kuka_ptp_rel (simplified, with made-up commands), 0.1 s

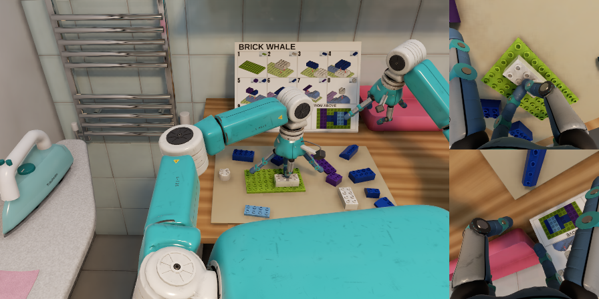R joints 75 49 -23 82 58 -113 23, 602 -322 137, 35 -2 -94, 93 13 34, 46, tips 0 -29 124, 96 0 109, 0 30 123, -93 0 112. L joints 99 19 -65 74 -90 98 -111, 478 -29 46, 2 0 -100, -99 11 -2, 0, tips 0 5 123, 92 0 112, 0 -4 120, -94 0 111. Torso joints 300. Base. Camera -261 229 667, 81 -10 -58, -13 -99 -1

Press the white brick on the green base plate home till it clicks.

R: PTP_REL {A1 0.04, A2 -0.03, A3 -0.03, A4 -0.11, A5 -0.02, A6 0.03, A7 -0.05}
L: PTP_REL {A1 -0.07, A2 -0.03, A3 -0.05, A4 0.07, A5 -0.03, A6 -0.06, A7 0.08}
L: SET_thumb({thumb_x 0.0, thumb_y -2.2, thumb_z -1.3})
L: SET_index({index_x -2.4, index_y 0.0, index_z 1.9})
L: SET_middle({middle_x 0.0, middle_y 2.7, middle_z -1.5})
L: SET_ring({ring_x 2.3, ring_y 0.0, ring_z 1.8})
